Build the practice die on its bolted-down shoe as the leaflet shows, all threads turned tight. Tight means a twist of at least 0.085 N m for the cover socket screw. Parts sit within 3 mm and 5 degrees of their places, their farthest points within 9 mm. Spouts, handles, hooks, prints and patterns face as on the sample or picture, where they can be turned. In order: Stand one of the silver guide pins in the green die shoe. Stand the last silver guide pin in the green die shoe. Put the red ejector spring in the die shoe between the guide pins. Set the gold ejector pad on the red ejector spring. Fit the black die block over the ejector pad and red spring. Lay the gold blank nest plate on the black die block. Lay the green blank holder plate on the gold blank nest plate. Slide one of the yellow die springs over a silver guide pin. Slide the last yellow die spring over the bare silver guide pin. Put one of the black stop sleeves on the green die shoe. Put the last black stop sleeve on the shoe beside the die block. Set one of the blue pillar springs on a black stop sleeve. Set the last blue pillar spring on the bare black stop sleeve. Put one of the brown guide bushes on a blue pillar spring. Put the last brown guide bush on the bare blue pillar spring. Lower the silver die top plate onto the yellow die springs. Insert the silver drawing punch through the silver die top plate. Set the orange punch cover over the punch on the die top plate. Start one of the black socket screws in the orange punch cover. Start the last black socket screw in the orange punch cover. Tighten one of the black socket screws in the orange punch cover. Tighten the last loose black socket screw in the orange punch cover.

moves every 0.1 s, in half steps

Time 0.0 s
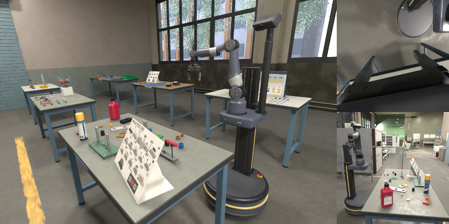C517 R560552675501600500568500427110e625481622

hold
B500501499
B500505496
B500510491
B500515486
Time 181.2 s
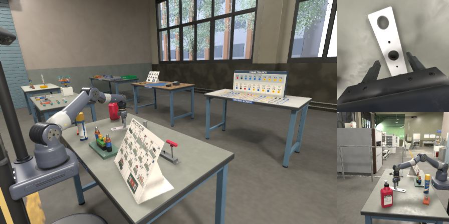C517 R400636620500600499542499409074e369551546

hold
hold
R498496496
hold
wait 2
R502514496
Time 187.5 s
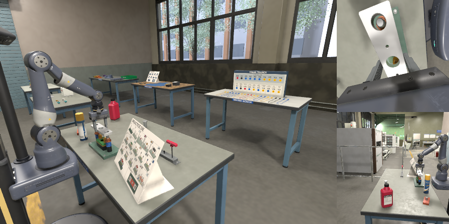C517 R386610527500600500425500433058e344497477

R500534500
R500538500
R500534498
R500522498
R500514500
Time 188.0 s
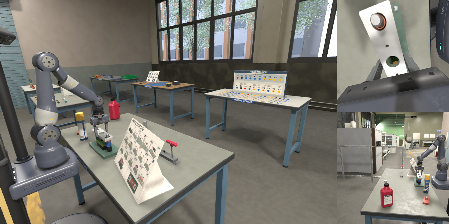C517 R386619527500600500426500433058e349498483

hold
hold
hold
hold
R498500500
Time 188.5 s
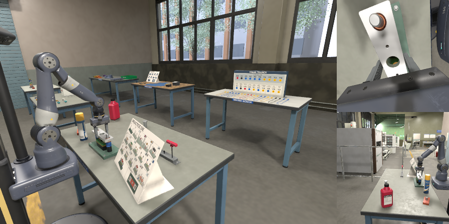C517 R386620527500600500426500433058e349498483

hold
R500498500500500500500
R500500500500500500510
R500498500500500500508
hold
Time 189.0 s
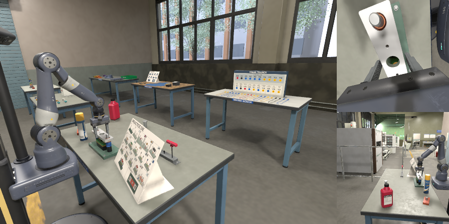C517 R386620527500600500426500433067e349498483

hold
R500498498
R500478498
R500454498
R504436506500498498500
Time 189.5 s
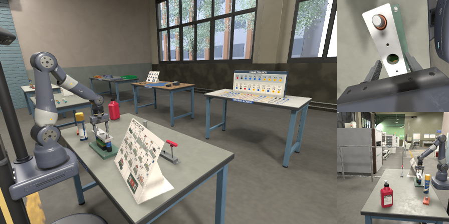C517 R386615527500600500426500433066e347497480

R512432520500494496500
R530458548498484494500
R546494576496476490490
R554516590494472486500
R554518594496472484500
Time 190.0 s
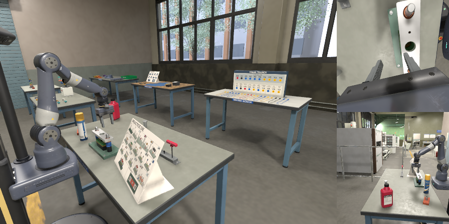C517 R396607542508600497438503422056e351499488

R554518592496472486500
R556518592496470486500
R556518594496470486500
R556518594498470484500
R554518592498470484500
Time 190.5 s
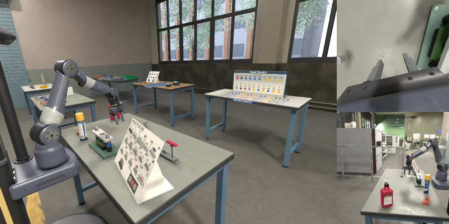C517 R411613568521598497462506408056e361509508

R554516592498472486500
R554516592496472486500
R556516594496470484500
R556516592498470484500
R554514592498470486500
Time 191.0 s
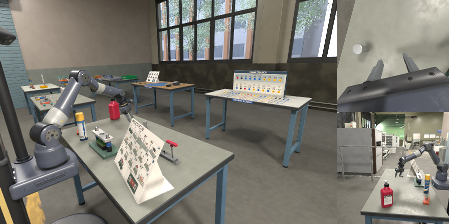C517 R426617593535594501489505401056e369524526

R552514592496470486500
R554516592496472484500
R548514584498474486500
R542510572498476488500
R532506554500482490500
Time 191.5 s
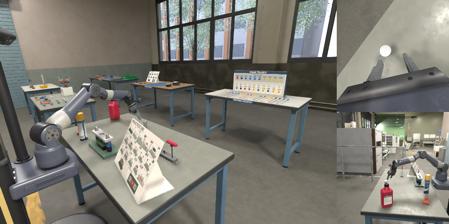C517 R439622617544589507514500401056e375545540

R522506536500488494500
R514500520500492496500
R508500508
R504498502
hold
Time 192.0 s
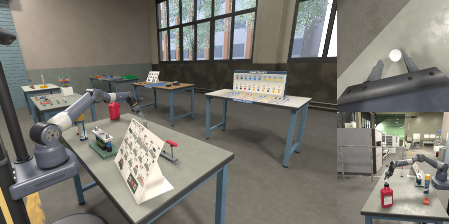C517 R443623623547588509521499402056e376553544

R500498498
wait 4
R500496496
hold
R500498496
hold
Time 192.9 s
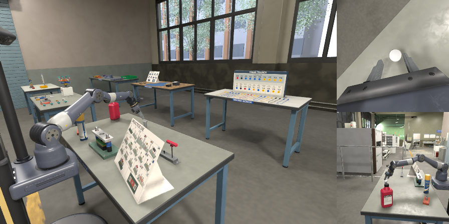C517 R443623622547588509520499402056e376553544

hold
R512510494
R522522492
R522532492
R512530496502498498500
R504520498
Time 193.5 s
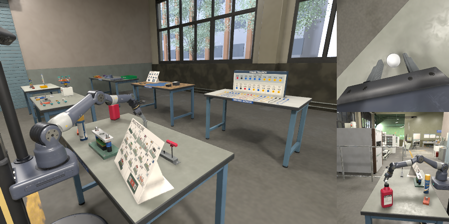C517 R447629621547588510521500402056e379556544

R502510498
R500504498
hold
hold
R500496496500500500477
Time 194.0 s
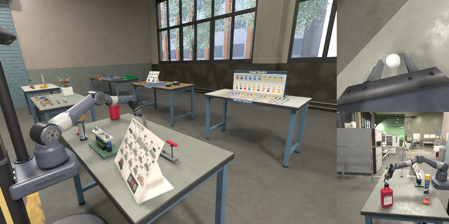C517 R447631622547587510521500402056e379557544

hold
hold
hold
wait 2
R500496498
R500476498
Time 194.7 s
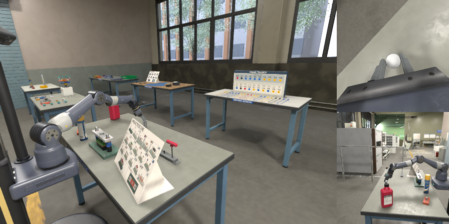C517 R447631621547588510521499402041e379557544

R500452498
R498426496
R492418486500502500500
R476428458500506500500
R458452428500512500500
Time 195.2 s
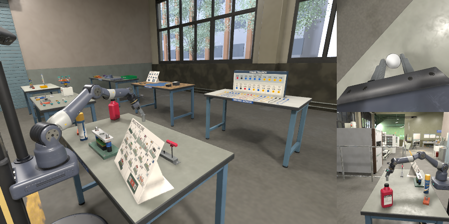C517 R443614616547588508518499402041e376546540

R448468412500514500500
R446474410500514500500
R446476410500514500500
R446478408500514500500
R446478406500514500500
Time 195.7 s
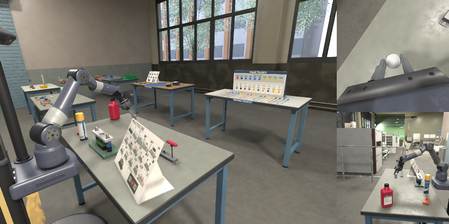C517 R428608592548587503505500400041e366521524

R446476408500514500500
R446476408500516500500
R446478410500516502500
R446478410498514500500
R444476408498514500500
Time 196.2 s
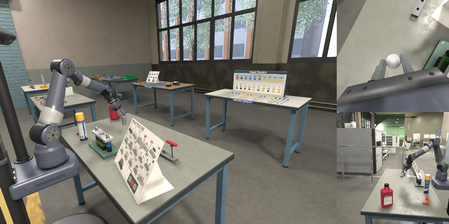C517 R413602567548587496492500400041e355506506

R444478408500514500500
R446478408500514500500
R446478410500514500500
R446476412500514500500
R446476412500514500500
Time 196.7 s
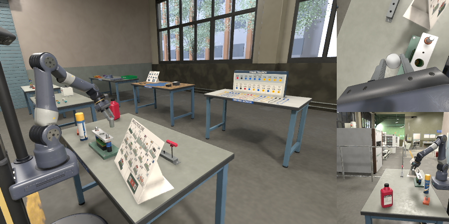C517 R398596543547587490479501402041e344498486

R448478412498514502500
R454484422498514502500
R462492436500512500500
R476506460
R488516480500504500500
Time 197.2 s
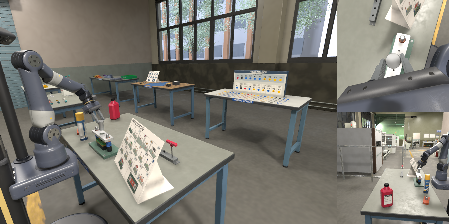C517 R388596526546588486470500405041e337496469

R496516492
R498508498
R500502500
hold
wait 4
R502498500
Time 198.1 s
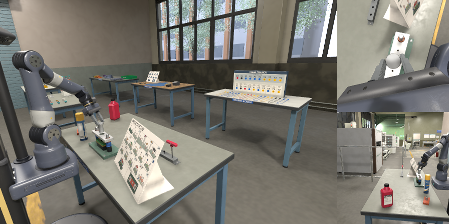C517 R388598526546588485469500405041e337496470

hold
R500498500
hold
hold
R500508500498500500500
R498518502
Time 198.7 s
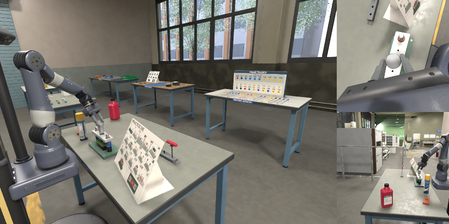C517 R388599526546588485469499405041e338496471

R498520502
R500520500
R500532498
R500546498
R500548500
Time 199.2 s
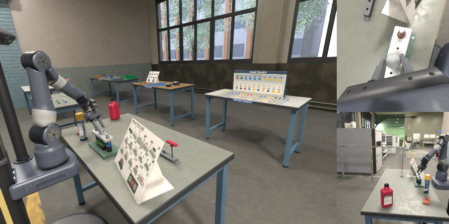C517 R387609526546588485469499405041e340497478

R500542498
R500528498
R500514498
hold
hold
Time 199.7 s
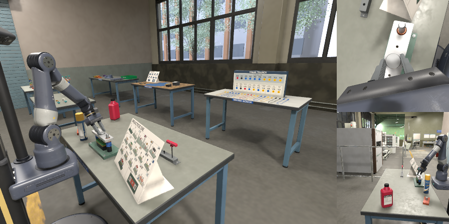C517 R387615526546588485469499405041e343498485

hold
R500500498500500500510
R500498498500500500509
hold
hold
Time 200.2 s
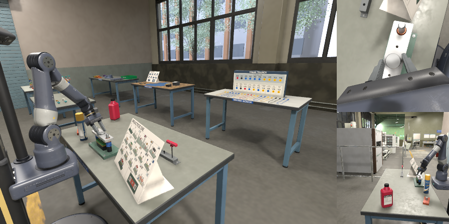C517 R387615526546588484469499405050e343498484

R500496500
R500478504500500502500
R500460512502502502500
R498466546504508504500
R496482584506514506520
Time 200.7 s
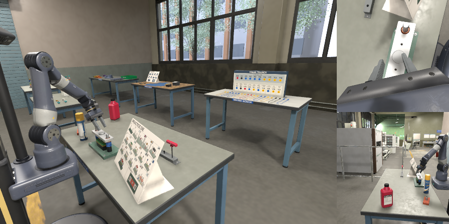C517 R387608534543589485466500406050e342497482

R494498604506516508500
R490506604506518508500
R482508604508520508500
R472508602510520510500
R460506596510520510500
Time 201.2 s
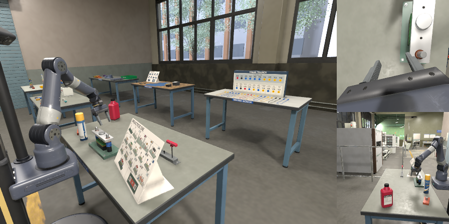C517 R382610562533593484449503414070e346504504

R450508592510520510500
R438508584510522510500
R428508578512524512500
R420508568512522512500
R412506560510522510500
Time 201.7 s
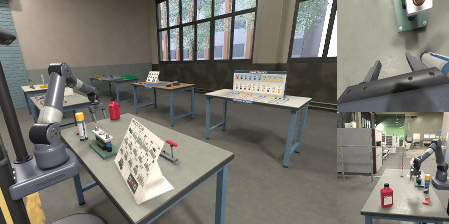C517 R363612584521597487431505427070e343511518

R404506552510522510500
R402506542510520510500
R400506538510520510500
R400506536510520510500
R400506534510520512500
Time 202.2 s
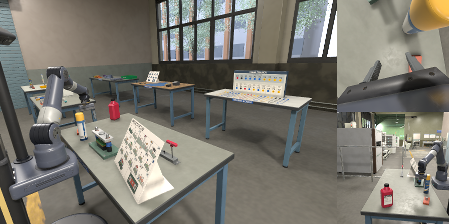C517 R336615597510599492418504443070e335516525

R398506534510520512500
R398508534508522510500
R402514534508520510500
R424530526508516508500
R448546516506510506500
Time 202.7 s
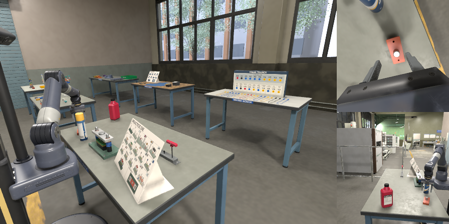C517 R311620606502600498409501458070e325522531

R474544508504506504500
R488534502
R498522500
R500512498
hold
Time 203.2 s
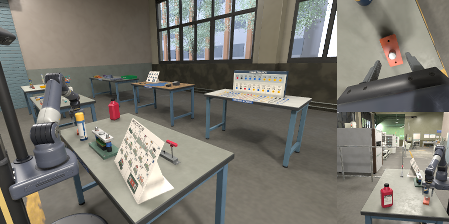C517 R309628606500600499408500460070e323526534

hold
R502498500
hold
R502502498
R502516498
R504534500
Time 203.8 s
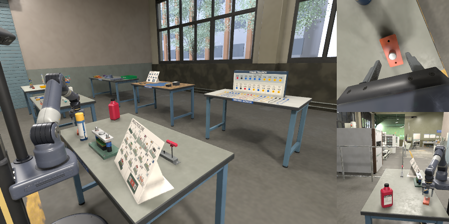C517 R309629606500600500408500460070e323526535

R504548500
R502554498
R500550496
R500542496
R500528498
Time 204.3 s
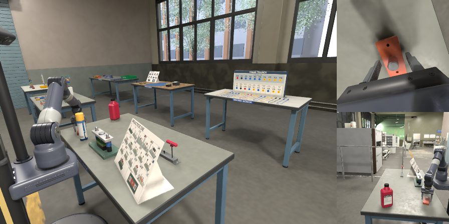C517 R309642606500600499408500460070e322532540

R500514500
hold
hold
R502498498500500500475
hold
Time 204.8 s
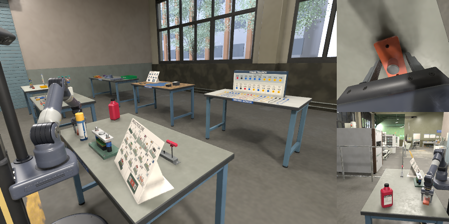C517 R309644607500600499408500460065e322533541

hold
hold
hold
hold
R502494498
R502474498
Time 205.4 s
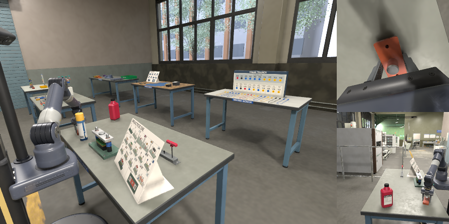C517 R310644606500600499408500460054e322533541

R500448498
R500420500
R502400498
R512390494
R524390490500498500500
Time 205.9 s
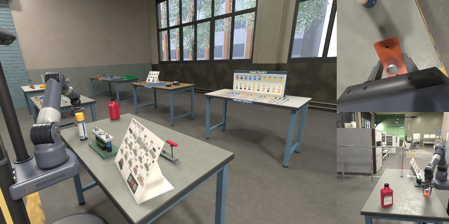C517 R311622606500600499408500460054e324524533

R542396482500496500500
R560410476500494500500
R580430468502494500500
R590452464500494500500
R596470460500492500500
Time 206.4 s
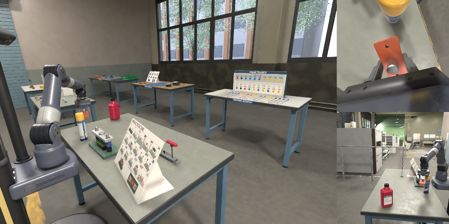C517 R331604598500600499411500455054e333513521

R600484458500492500500
R598492448500492500500
R590494438500492498500
R578492424500490498500
R566492412500490500500
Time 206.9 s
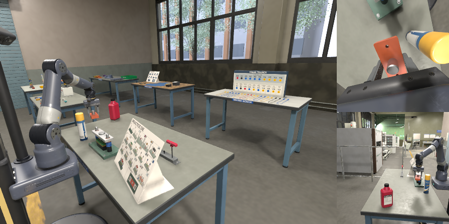C517 R354603582500600500415500447054e342506509

R560494406500492500500
R556494404500492500500
R556494404500492500500
R556494404500492500500
R556494404498492498500
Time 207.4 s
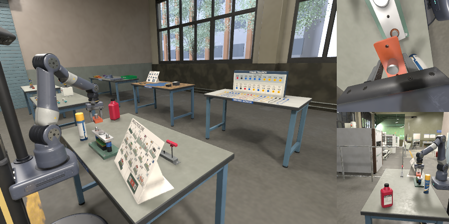C517 R370603556500600500420500441054e345499490

R558494404498490498500
R558494404500490500500
R556494404500492500500
R550496414500494500500
R542500430498494500500
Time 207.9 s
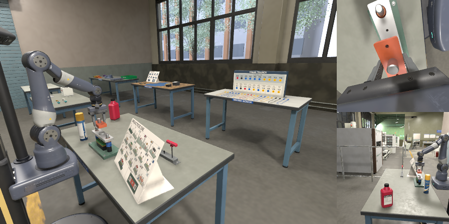C517 R384603532499600500424500434054e342497476

R530510454
R516518474500498498500
R506516490
R502508496
hold
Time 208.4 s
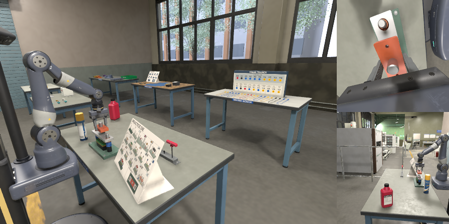C517 R387608527500600500426500433054e343497476

hold
hold
R498508500500498502500
R496520500
R498522500
R500516498
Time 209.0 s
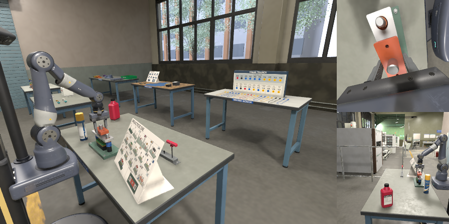C517 R386612527499600500426499433054e345497478

R500510498
R500508498
R500506500
R500504498
R500500498
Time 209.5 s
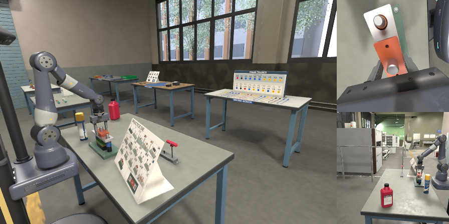C517 R386615527500600500426499433054e347498481

hold
hold
hold
R498500498500500502510
R498500498500500500508
hold
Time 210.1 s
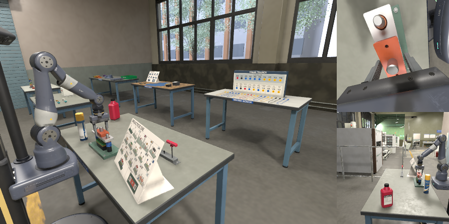C517 R386616527500600499426499433062e347498481

R500498500
R502494500
R500476498
R500452498
R500434500
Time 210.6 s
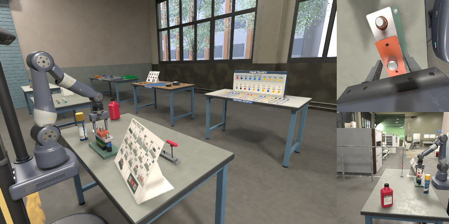C517 R386610527500600499426499433062e344497478

R508422502
R532432514
R558450530500500502460
R580482542500500502460
R590512544500500500461
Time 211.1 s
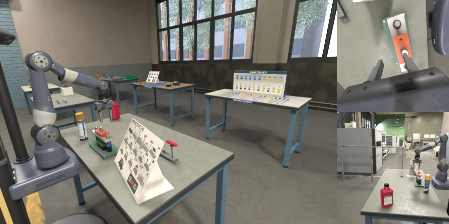C517 R398596533499600500426499433050e347497479

R594528542
R596530536
R596530526
R598532514
R600534500
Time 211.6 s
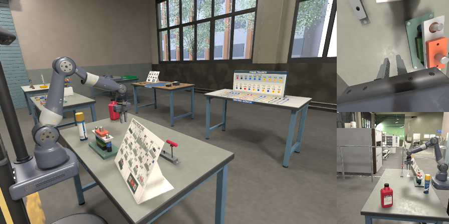C517 R424604541499600499426499433020e367505494

R602536488
R598536474
R590534460
R586534448
R582532440
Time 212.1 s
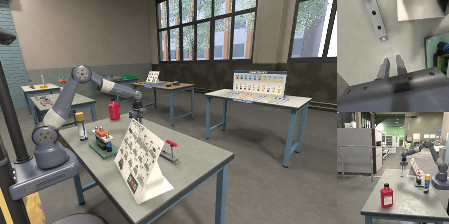C517 R450614533499600499426499433020e385515496

R578532434
R574532432
R574532430
R574530430
R576530430
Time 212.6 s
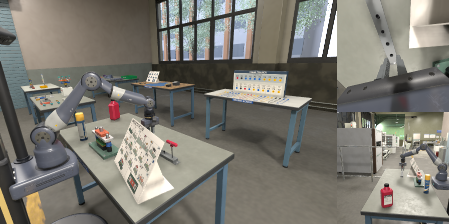C517 R471623515499600500426499433020e400525490

R574530432
R566528438
R556524446
R540516462
R526510474
